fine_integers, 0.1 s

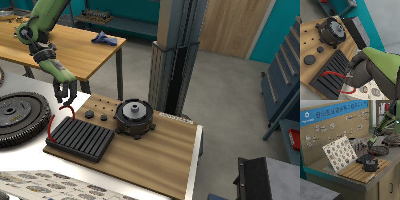R 105 -668 166, 26 -30 -92, 76 65 0, 12, tips 15 33 125, 24 60 125, 6 60 125, -10 40 66. Base. Camera 654 -703 617, -61 44 -66, 53 84 7
10461,-66835,16580,11524,25107,-2349,1177,1513,3340,12460,2354,6030,12536,601,6004,12523,-986,4028,6612,0,0,0

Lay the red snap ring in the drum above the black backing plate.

10639,-67125,15408,11202,24458,-2837,1183,1517,3329,12494,2355,6049,12541,600,6050,12519,-984,4027,6651,-7,0,-4
